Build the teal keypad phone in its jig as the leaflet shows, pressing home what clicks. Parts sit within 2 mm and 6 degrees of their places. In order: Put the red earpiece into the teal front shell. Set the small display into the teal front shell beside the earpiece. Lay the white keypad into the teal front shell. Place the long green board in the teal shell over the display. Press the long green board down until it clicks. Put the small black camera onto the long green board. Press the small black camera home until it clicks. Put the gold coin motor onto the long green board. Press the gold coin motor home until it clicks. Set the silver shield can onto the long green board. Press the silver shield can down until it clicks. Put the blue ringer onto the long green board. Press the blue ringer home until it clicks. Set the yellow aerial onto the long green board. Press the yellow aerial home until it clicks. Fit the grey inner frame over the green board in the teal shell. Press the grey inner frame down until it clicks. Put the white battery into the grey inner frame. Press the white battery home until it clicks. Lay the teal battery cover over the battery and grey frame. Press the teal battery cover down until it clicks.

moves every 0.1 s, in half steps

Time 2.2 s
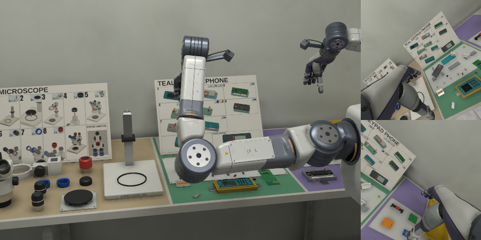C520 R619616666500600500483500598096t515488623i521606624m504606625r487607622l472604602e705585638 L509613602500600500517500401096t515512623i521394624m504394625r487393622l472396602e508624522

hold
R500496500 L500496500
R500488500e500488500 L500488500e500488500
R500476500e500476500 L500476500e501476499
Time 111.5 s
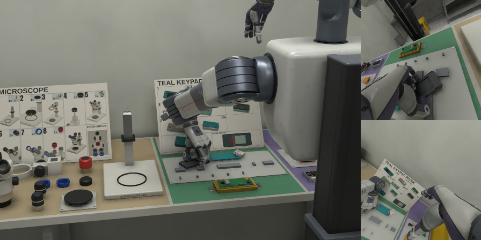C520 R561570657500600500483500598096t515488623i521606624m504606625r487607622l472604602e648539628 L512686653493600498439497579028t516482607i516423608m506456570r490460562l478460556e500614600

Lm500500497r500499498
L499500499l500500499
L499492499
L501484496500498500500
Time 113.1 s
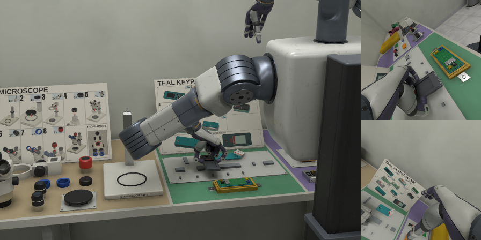C520 R561570657500600500483500598096t515488623i521606624m504606625r487607622l472604602e648539628 L525678634498600496402497479028t517482607i516423608m506456563r490457556l479458551e470624559

L528496462501430499500
L528498462501432499500
L528498462503432500500
L528498462503432500500
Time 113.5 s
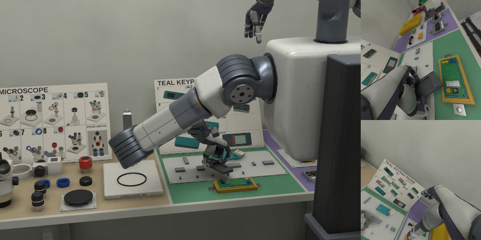C520 R561570657500600500483500598096t515488623i521606624m504606625r487607622l472604602e648539628 L530677627500600497420498440028t517482607i516423608m506456563r490457556l479458551e466625545

L529498461501430499500
L528498462500430500500
L528500462501430501500
L528500465503430503500
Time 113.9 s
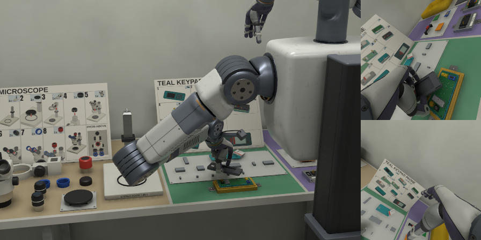C520 R561570657500600500483500598096t515488623i521606624m504606625r487607622l472604602e648539628 L537677618501600499464499407028t517482607i516423608m506456563r490457556l479458551e471633535

L526500464503432503500
L525502465500436503500
L523508467500448503500
L520512472500462503500
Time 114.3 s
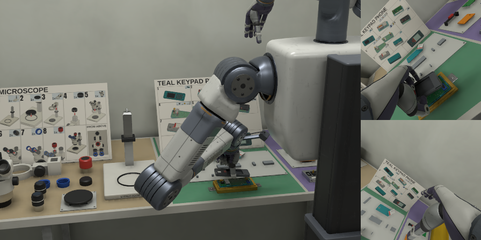C520 R561570657500600500483500598096t515488623i521606624m504606625r487607622l472604602e648539628 L541676612501600500503500400028t517482607i516423608m506456563r490457556l479458551e486645527

L512510483499478501500
L506504494
hold
hold
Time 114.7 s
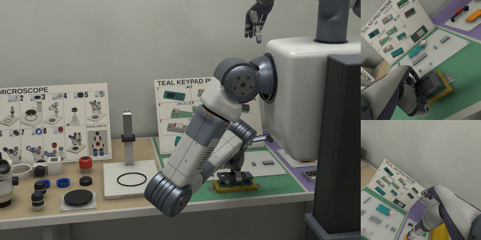C520 R561570657500600500483500598096t515488623i521606624m504606625r487607622l472604602e648539628 L544678608500600500517500401028t517482607i516423608m506456563r490457556l479458551e491648525

hold
L500500500
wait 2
L499514499509504492500
L499528499519506485500
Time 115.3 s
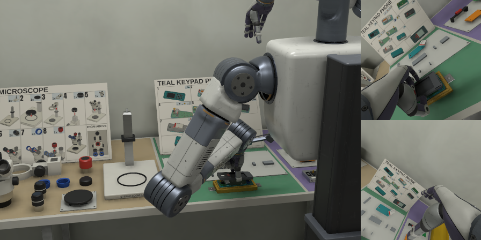C520 R561570657500600500483500598096t515488623i521606624m504606625r487607622l472604602e648539628 L544678609501600500516500401028t517482607i516423608m506456563r490457556l479458551e490648524

L499528496514504486500
L500516497
L500506500
L500504500
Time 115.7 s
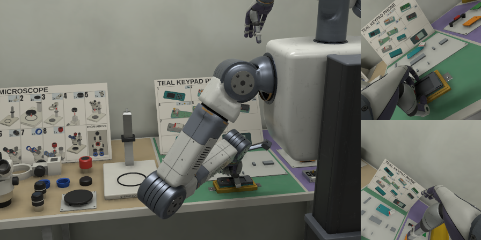C520 R561570657500600500483500598096t515488623i521606624m504606625r487607622l472604602e648539628 L544682608508599508514507401028t517482607i516422608m506456563r490457556l479458551e487645518

hold
Lt499494499i501509497m500499499
Lt499496500i501507498
L500502500t500499500i500502500m500501500
Lt500501500i500499502m500501501
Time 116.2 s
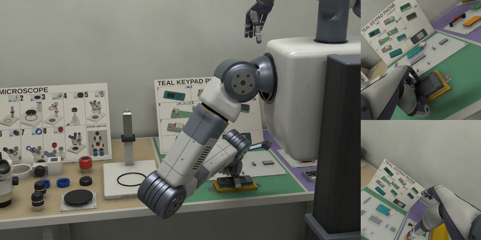C520 R561570657500600500483500598096t515488623i521606624m504606625r487607622l472604602e648539628 L544682608508599508514507401028t516482607i516423608m506456563r490457556l479458551e487645518

L500500500t500503502i500496506
L500498500t499504503i499496507
L500492500
L500486500t499503503i499500499m500500503r500501502l500501501
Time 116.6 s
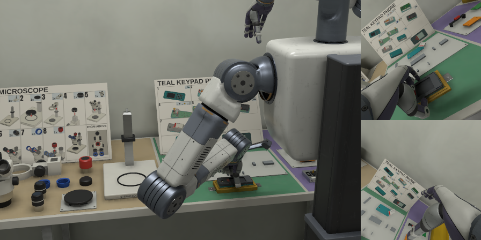C520 R561570657500600500483500598096t515488623i521606624m504606625r487607622l472604602e648539628 L544681608508599508514507401034t516486609i515418615m506456564r490457556l479458551e487645518

L500484500m500500506r500503503l501503503
L500486500t500502502i500500498m500501507r500502506l500502505
Lt500501501m500500506r500501504l500501503
Lm500500505l500500502
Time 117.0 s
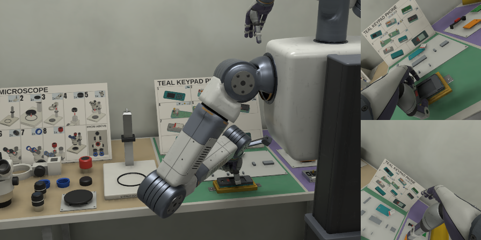C520 R561570657500600500483500598096t515488623i521606624m504606625r487607622l472604602e648539628 L544679608508599508514507401035t515488612i515419613m506457571r490459561l478461555e487645519

L500500500r500500502l500500502
hold
Lm500500501r500500502
Lr500500502l501500502
Lr500500502
Lr500500502
L500500500500502500500t501495495i501504495l500500501
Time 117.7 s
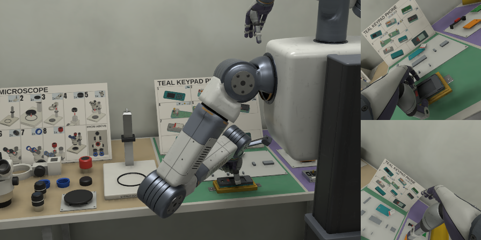C520 R561570657500600500483500598096t515488623i521606624m504606625r487607622l472604602e648539628 L544679608508599508514507401036t515488612i515419613m506456574r490459565l479461559e487645519

L500500500499512501500
L501502501497522503500i501504496
L500502503497528503500t500496498i500503499
L500502503497528503500t500495499i500505499
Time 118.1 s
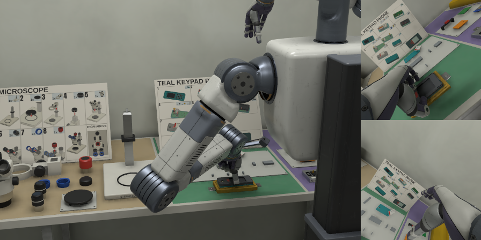C520 R561570657500600500483500598096t515488623i521606624m504606625r487607622l472604602e648539628 L544679609507600505498505400027t516482607i516424608m506456574r490459566l479461559e483642522

L500500503497528503500t500495500i500505500
L501500504496528501500i501505500
L501500504497530503500t501498500i501505500e464472529
L501500501497530503500i501505500
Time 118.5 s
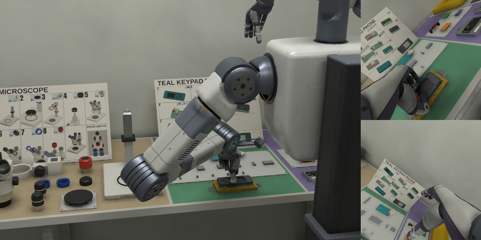C520 R561570657500600500483500598096t515488623i521606624m504606625r487607622l472604602e648539628 L544680609506600502478503403019t517478607i517431608m506456574r490459566l479461559e476637527

L501500501497530503500t500499500i500505500
L501500501497528503500t500497500i500505500
L500500503497528503500t500496500i500505500
L500500503497528503500t501496500i501505500
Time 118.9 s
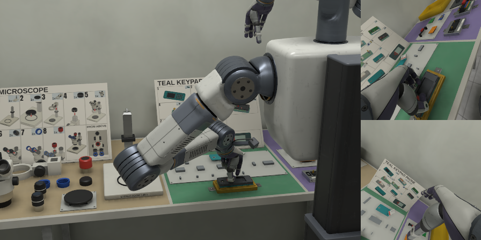C520 R561570657500600500483500598096t515488623i521606624m504606625r487607622l472604602e648539628 L544679609503600499458500409013t517474607i518437608m506456574r490459566l479461559e471632532

L503500503499528504500t501496500i501505500
L501502501499530504500t501496500i501505500
L501504501499530504500t500496500i500505500
L501506501497528503500t500496500i500505500
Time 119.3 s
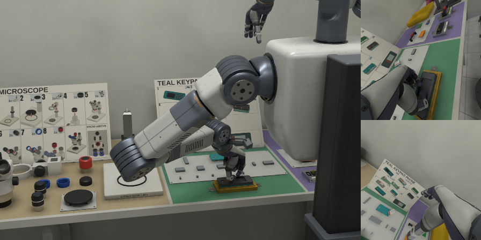C520 R561570657500600500483500598096t515488623i521606624m504606625r487607622l472604602e648539628 L544680610500600497440498420005t518470607i518443608m506456574r490459566l479461559e468629537

L500506500499528504500t500496500i500505500
L500506500500528503500t500496500i501505500
L501508499500530503500t500496500i501504500
L500510500499526504500t500496500
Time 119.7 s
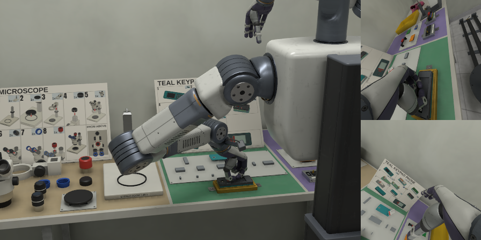C520 R561570657500600500483500598096t515488623i521606624m504606625r487607622l472604602e648539628 L544682610497600497425496434000t518465607i519448608m506456574r490459566l479461559e466626541

L500514500500508503500t500496500
L500520500500490500500t500496500
L497524497500482500500t500495500
L493532496499480501500t500495500
